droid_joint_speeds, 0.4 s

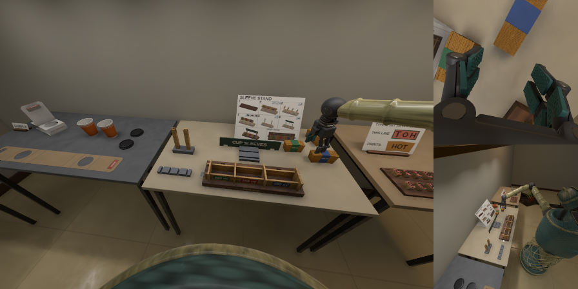R joints 129 56 39 100 98 70 -68, 760 -463 932, 10 -14 -98, -97 -24 -7, 74. Torso joints 587. Base. Camera 134 7 1444, 75 7 -66, 9 -100 0

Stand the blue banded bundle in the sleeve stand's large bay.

[-0.12, 0.00, -0.04, -0.45, 0.20, 0.11, -0.04, 0.34, 0.000, 0.000, 0.000, 0.000]
